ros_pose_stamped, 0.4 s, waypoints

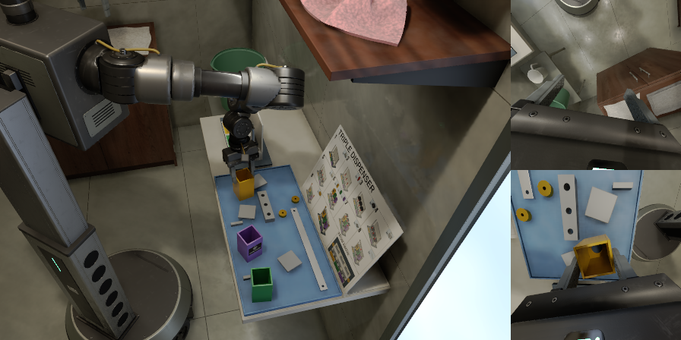R 323 -420 934, -10 -14 -99, -81 58 0, 55. L 540 330 1261, 0 0 -100, 0 100 0, 110. Camera -493 -888 1941, 62 32 -72, 47 -88 1
right_pose: {position: {x: 0.3233, y: -0.4200, z: 0.9336}, orientation: {x: 0.456, y: -0.886, z: 0.039, w: 0.075}}
right_gripper: {position: 0.0553}
left_pose: {position: {x: 0.5396, y: 0.3297, z: 1.2608}, orientation: {x: 0.000, y: -1.000, z: 0.000, w: 0.000}}
left_gripper: {position: 0.1100}

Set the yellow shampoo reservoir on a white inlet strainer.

right_pose: {position: {x: 0.3235, y: -0.4200, z: 0.9375}, orientation: {x: 0.456, y: -0.886, z: 0.039, w: 0.075}}
right_gripper: {position: 0.0444}
left_pose: {position: {x: 0.5398, y: 0.3298, z: 1.2607}, orientation: {x: 0.001, y: -1.000, z: 0.000, w: 0.000}}
